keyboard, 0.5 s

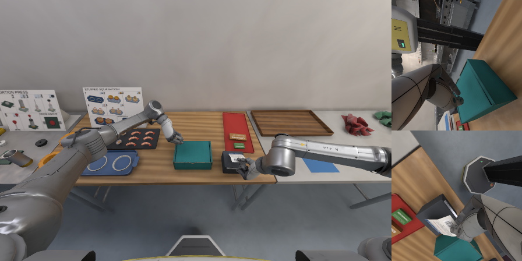R 216 576 341, -38 45 81, -3 87 -50, 0, tips 17 44 133, 18 53 135, 7 49 67, -11 47 60. L -83 583 481, 66 74 13, -17 -3 99, 0, tips 17 -40 134, 18 -62 135, 7 -47 80, -11 -43 71. Base. Head 0 46. Camera 1624, 0 72 69, 100 0 0

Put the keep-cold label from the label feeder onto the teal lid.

R> a71 r27 w26 k2 q1
